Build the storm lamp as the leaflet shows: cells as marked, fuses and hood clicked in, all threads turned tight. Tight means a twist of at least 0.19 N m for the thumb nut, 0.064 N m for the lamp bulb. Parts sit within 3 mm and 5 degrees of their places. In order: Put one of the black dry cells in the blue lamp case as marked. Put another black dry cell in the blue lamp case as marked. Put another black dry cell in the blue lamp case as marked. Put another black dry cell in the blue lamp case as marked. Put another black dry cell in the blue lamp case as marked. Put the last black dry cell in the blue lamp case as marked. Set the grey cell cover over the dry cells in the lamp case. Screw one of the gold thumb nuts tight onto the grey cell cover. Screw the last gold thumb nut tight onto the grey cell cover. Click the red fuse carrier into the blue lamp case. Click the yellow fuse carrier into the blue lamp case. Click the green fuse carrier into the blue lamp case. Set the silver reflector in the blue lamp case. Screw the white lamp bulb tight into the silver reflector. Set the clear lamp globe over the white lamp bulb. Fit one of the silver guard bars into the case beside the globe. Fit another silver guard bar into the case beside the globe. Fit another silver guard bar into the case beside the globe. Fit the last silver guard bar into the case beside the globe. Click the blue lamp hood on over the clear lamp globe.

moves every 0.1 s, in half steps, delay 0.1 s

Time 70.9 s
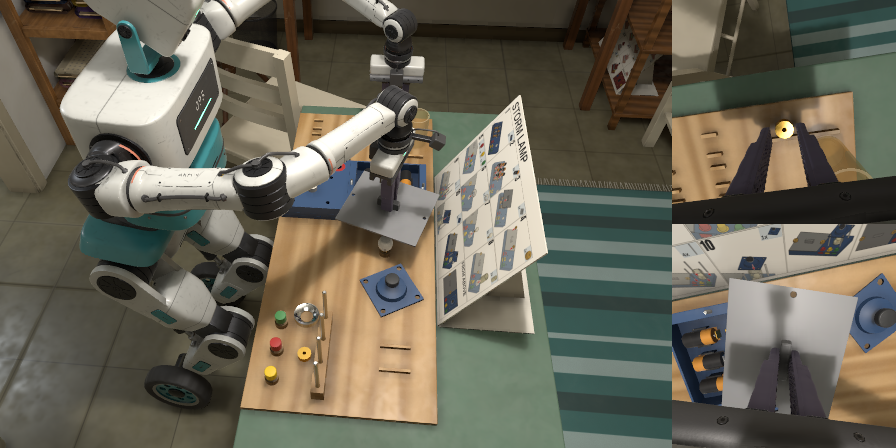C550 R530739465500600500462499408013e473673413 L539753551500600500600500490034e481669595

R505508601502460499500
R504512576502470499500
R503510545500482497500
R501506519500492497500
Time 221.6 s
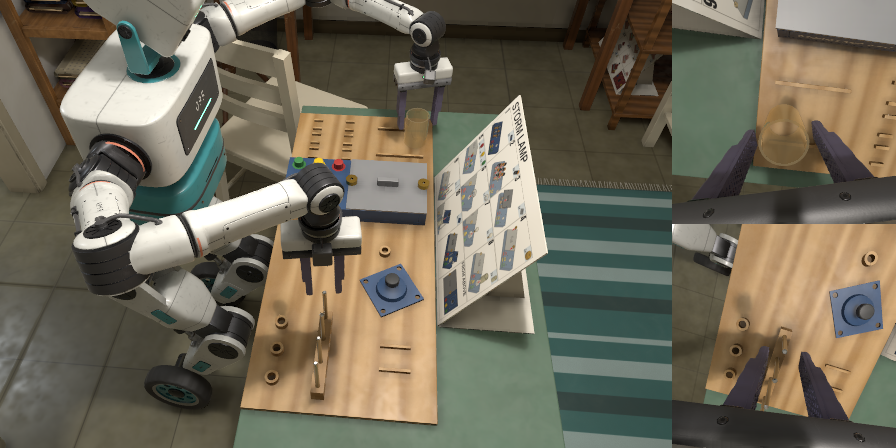C550 R495726399500600501600500506041e428655366 L552746536500600500401500483075e492674579

L500500500500500500478
hold
hold
hold
hold
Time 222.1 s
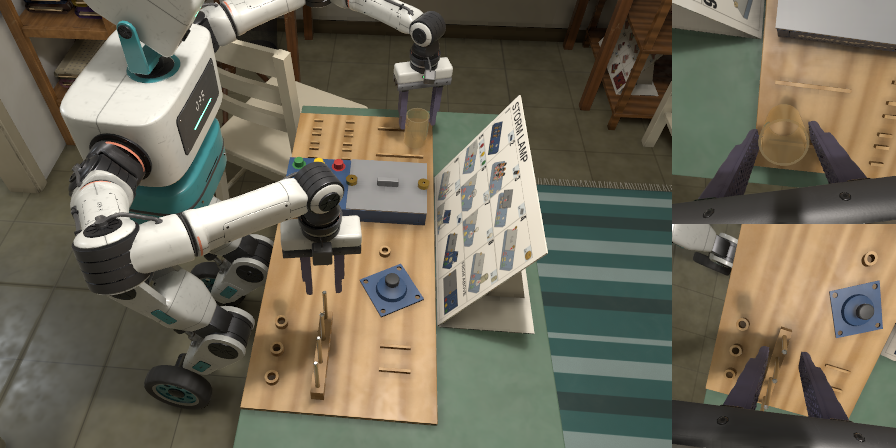C550 R495726400500600500600500506041e428654366 L552746536500600500401500483058e492674579

hold
L500496500
L498470497
L488442491500498500500
L464426472500492500500e488460504
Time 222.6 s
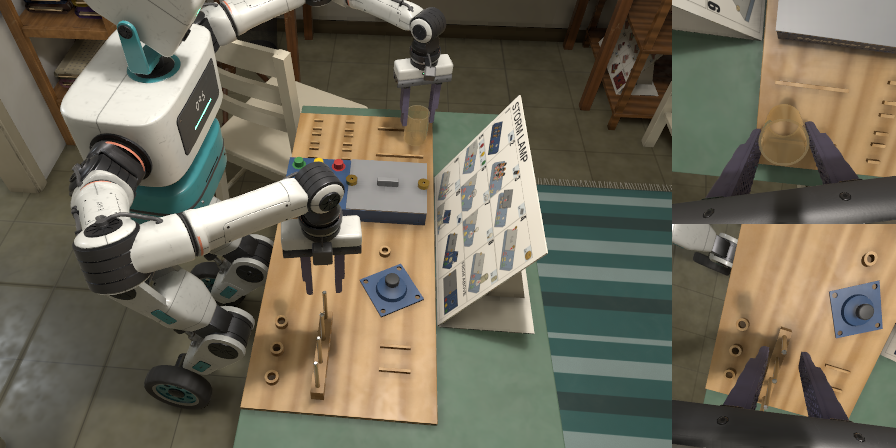C550 R495726400500600500600500506041e428654366 L552742535500600500401500483058e491673579

L439426451500486500500e485452503
L421438437500482500500
L408454429501478502500
L403466425500476503500
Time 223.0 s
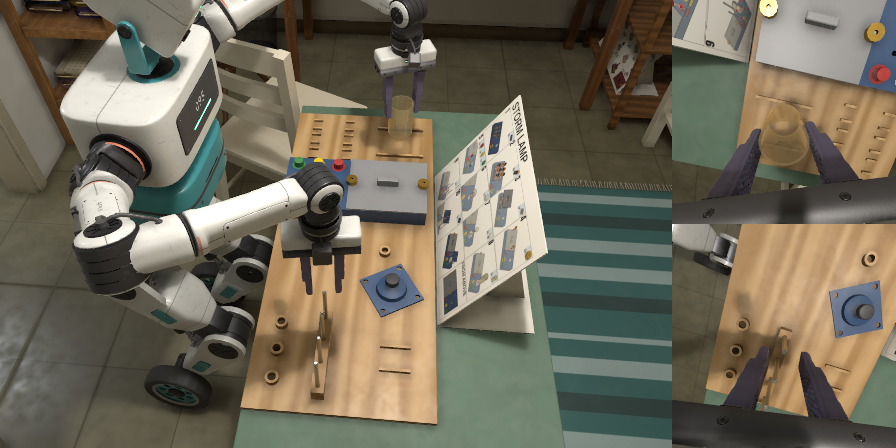C550 R495726400500600500600500506041e428654366 L541728526501600500403501474058e488665580

L403472422500478503500e497470482
L402476421500478503500e498466474
R500502500 L401476419498478501500e499466466
L401478419498478501500e500466460
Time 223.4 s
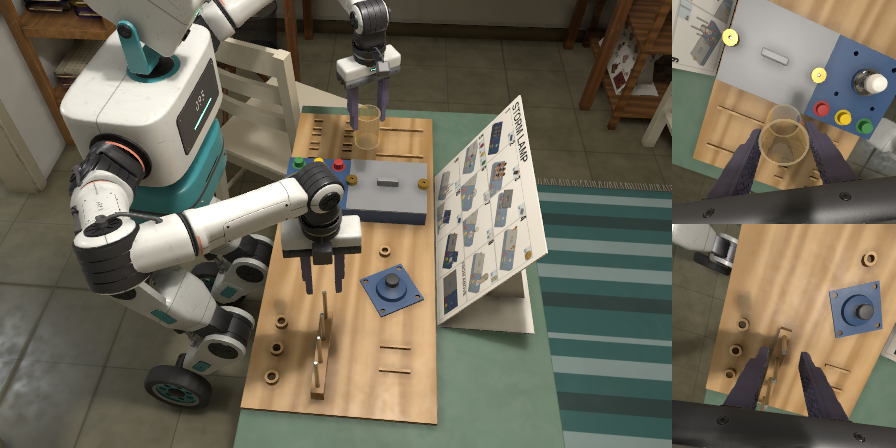C550 R495726400500600500600500506041e428654366 L517721508501600501410501456058e487658577

L402480421498476501500e499464451
L406484423498478501500e500466446
L412492428498480504500e498470444
L431506444498484504500
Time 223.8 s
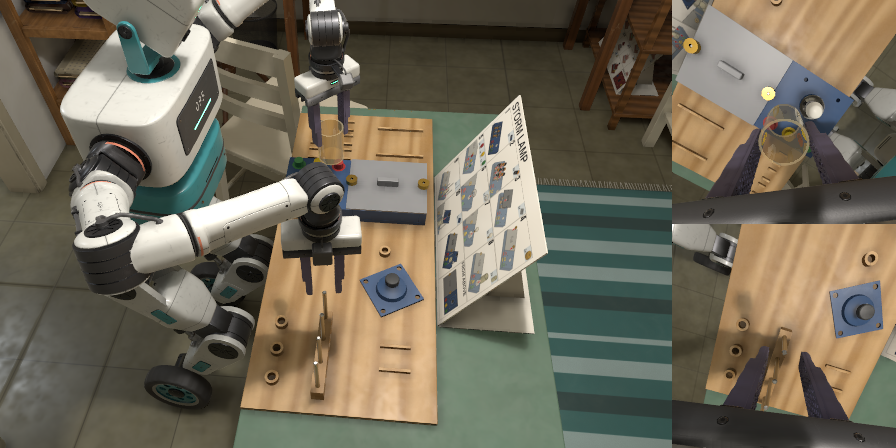C550 R495726400500600500600500506041e429655366 L496717491501600501419501442058e487650567

L453516463498490501500
L476512481498494501500
L492504493
hold
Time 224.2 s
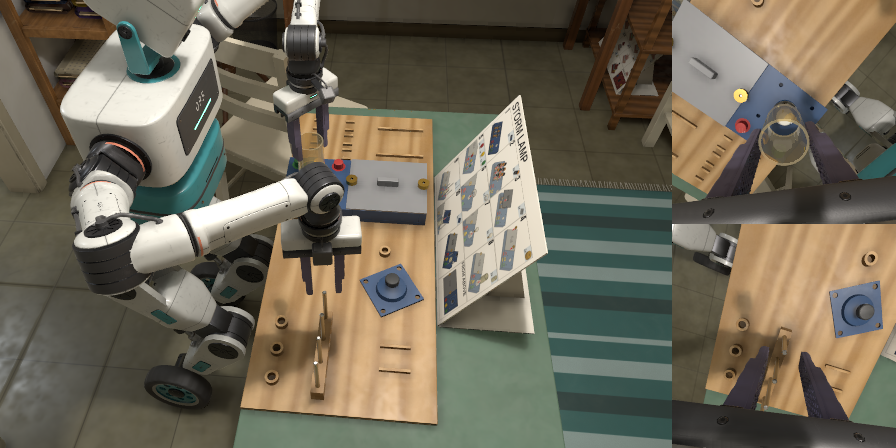C550 R495726400500600500600500506041e428655366 L487719484500600500423500436058e487647559

hold
L502514499
L500528500499500498500
R500500500 L500536500
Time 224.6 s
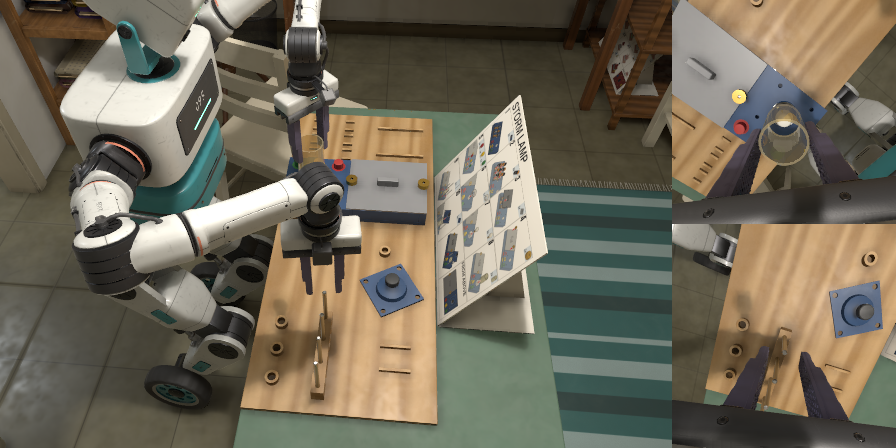C550 R495726400500600500600500506041e428655366 L487722484499600500424500436058e487648559

L500538500
L500536500
L500530500
L500518500
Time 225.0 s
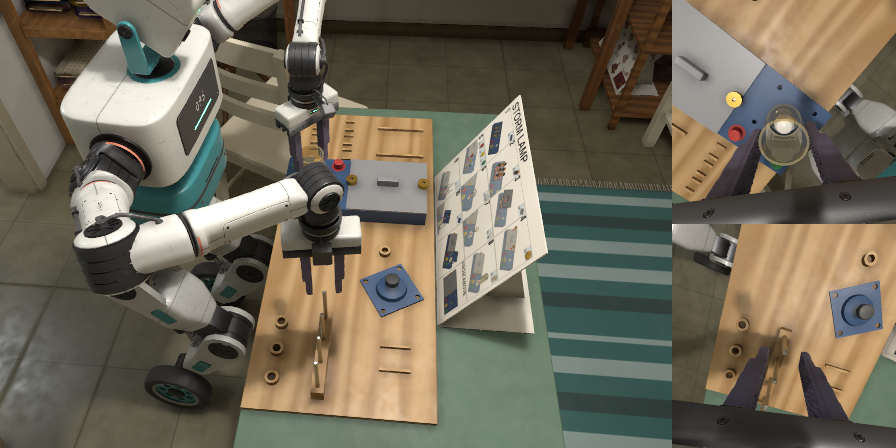C550 R495726400500600500600500506041e428655366 L487729484500600500424500436058e489651559

L500506500
hold
hold
L500502500
L498506501
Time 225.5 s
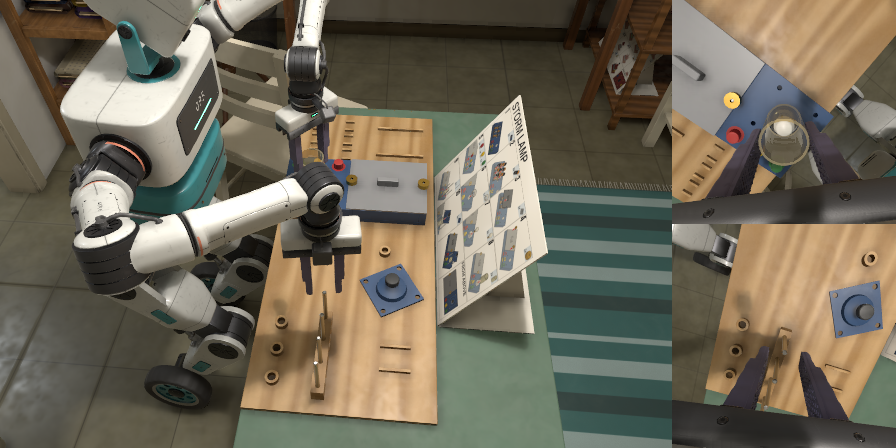C550 R495726400500600500600500506041e428655366 L487731484500600500423500436058e490652558

L498508501503500500500
L498510501
L500510500
L500510500
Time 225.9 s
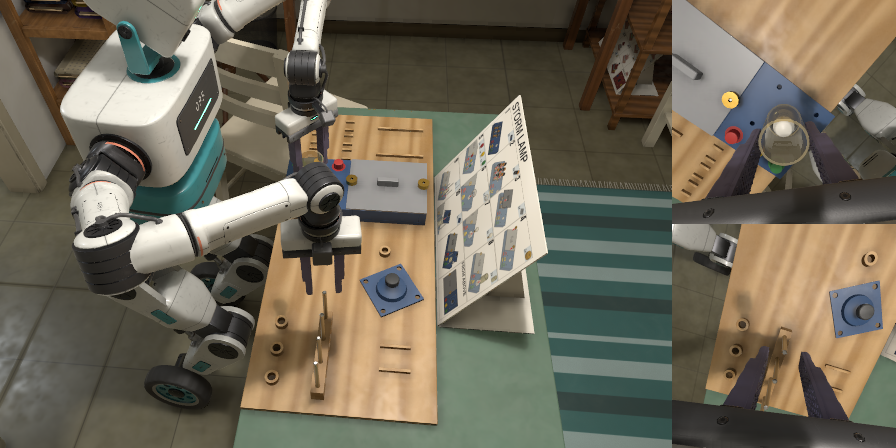C550 R495726400500600500600500506041e428655366 L487733484500600501423500436058e490652558

L500510500e500498500
L500510500
L500506500
hold
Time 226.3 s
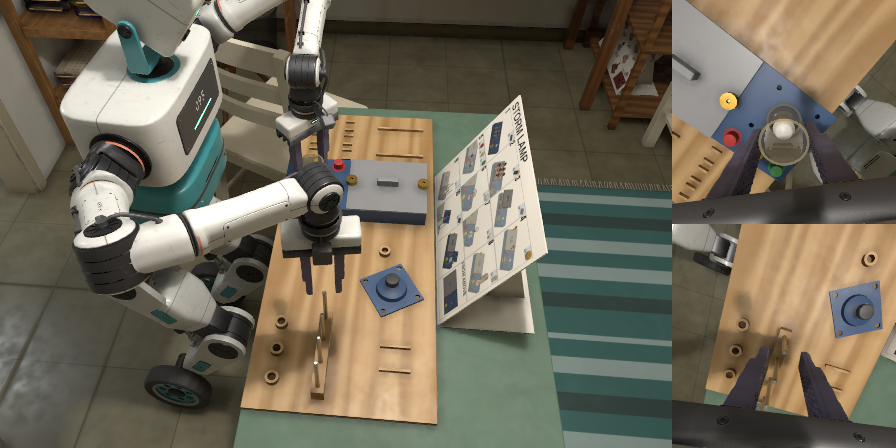C550 R495726400500600500600500506041e428654366 L487735484500600501423500436058e491653557

hold
R500500500500500500483 L500500500500500500513
hold
hold
hold
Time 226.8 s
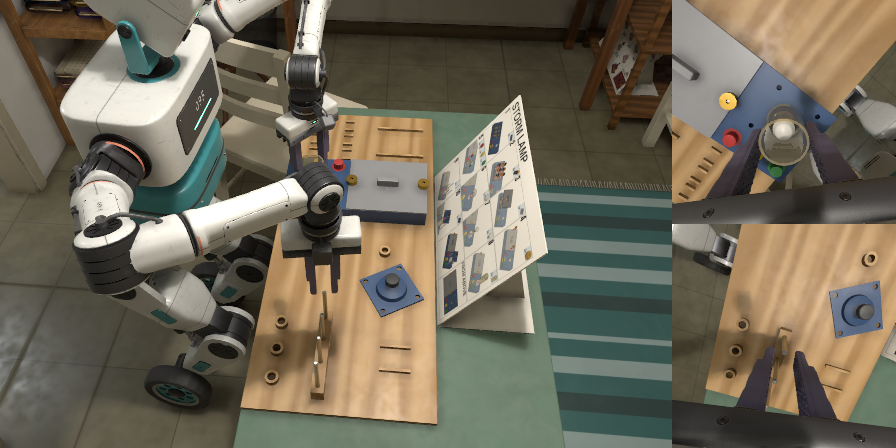C550 R495726400500600500600500506024e428654366 L487735484500600501423500436058e491653557

hold
hold
R500502500 L500496500
R501512502 L500472500
R500526503499500498500 L501442502
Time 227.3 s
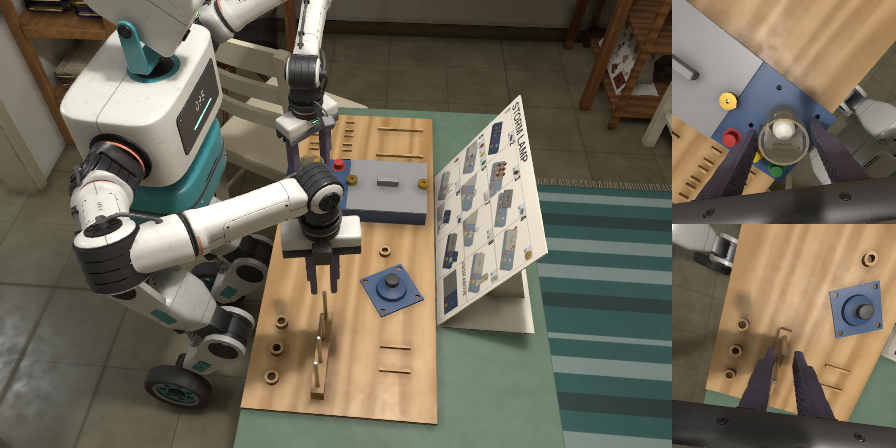C550 R495726400500600500600500506024e428654366 L487735484500600501423500436071e491653557

R500532503 L502414509500498500500
R500532500 L505402521500494500500e473462527
R500530500 L514422557500484500500e468472558
R500524500e504516495 L523452592500476500500e468494588
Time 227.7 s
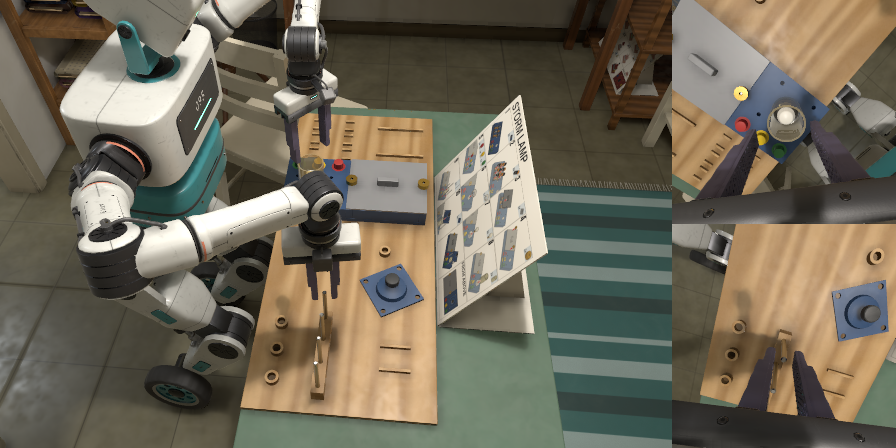C550 R495732400500600500600500506024e429656365 L488718486500600500425500434071e487647561

R500512503e502514496 L529480613500470500500e467514604
L529498617500468500500e464524603
L529510617501466502500e461532599
L529516617503466500500e458538591
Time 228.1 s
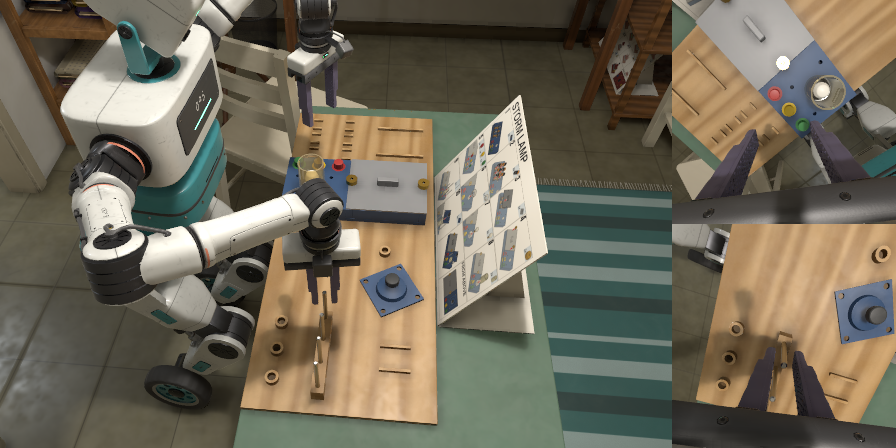C550 R495736400501600500600499506024e430659364 L493712509500600499440500420071e479648583

L531518619503466500500e454546586
L529518617503468500500e451548578
L529518613502468499500e451548568
L527516604502470499500e454544556
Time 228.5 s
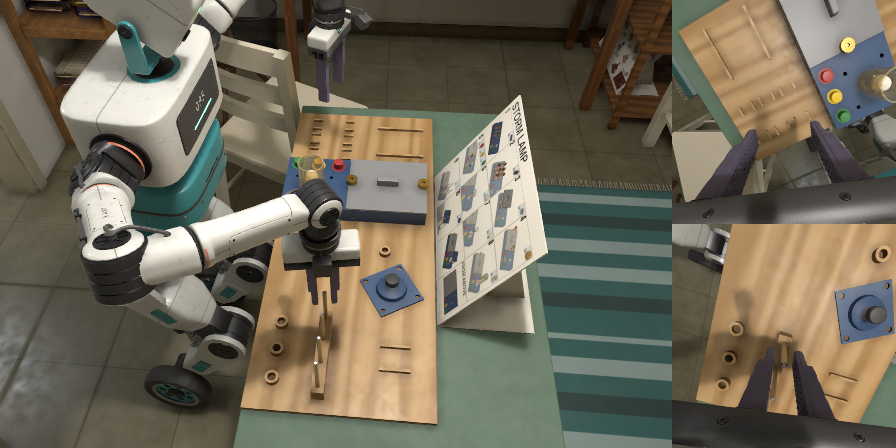C550 R495736400501600500600499506024e430659364 L500715534499600499462499408071e469658602

L523514585503476500500
L518510561503484500500
L509506533503492500500
L503502510502496499500
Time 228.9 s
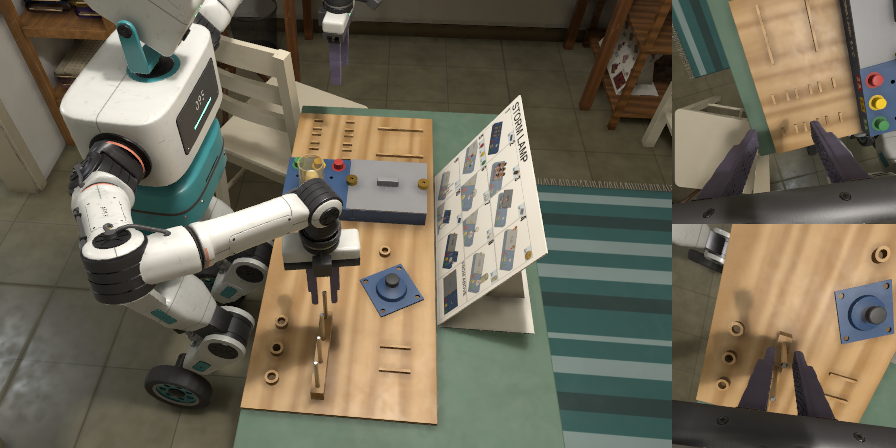C550 R495736400501600500600499506024e430658364 L504718552500600499479499402071e461666611

hold
hold
R500500500500500500476
hold
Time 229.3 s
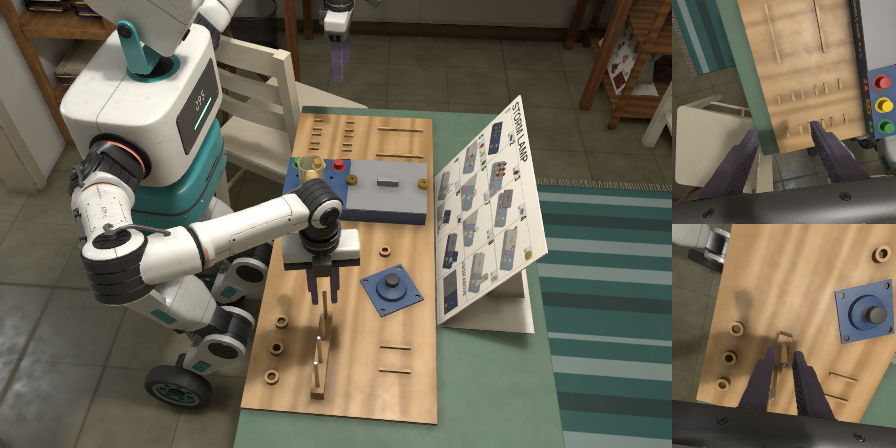C550 R495736400501600500600499506024e430658364 L505718554500600500480500402071e460667612

hold
hold
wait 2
R500496500
R500470500
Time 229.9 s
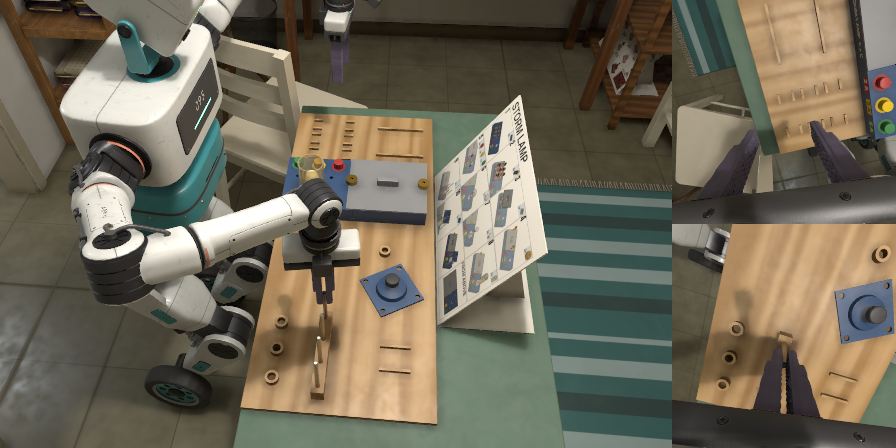C550 R495736400501600500600499506006e430658364 L505718554500600500480500402071e460667612

R501436502
R500406510
R496392525498496501500
R490400557498490501500
